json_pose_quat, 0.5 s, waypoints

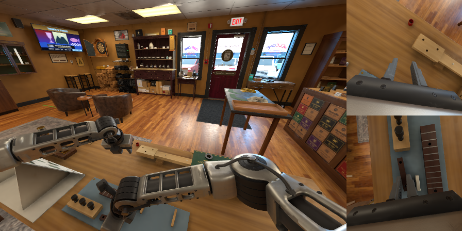R 286 245 26, 2 43 -90, 100 -2 1, 13. L 508 321 112, 41 8 -91, 21 -98 0, 35. Base. Camera 130 17 514, 88 16 -44, 18 -98 0
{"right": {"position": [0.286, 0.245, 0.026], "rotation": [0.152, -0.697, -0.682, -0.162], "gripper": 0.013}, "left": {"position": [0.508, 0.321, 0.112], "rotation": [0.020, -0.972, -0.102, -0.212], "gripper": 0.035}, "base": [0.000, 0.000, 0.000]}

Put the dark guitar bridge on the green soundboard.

{"right": {"position": [0.294, 0.231, 0.089], "rotation": [0.153, -0.706, -0.672, -0.162], "gripper": 0.000}}
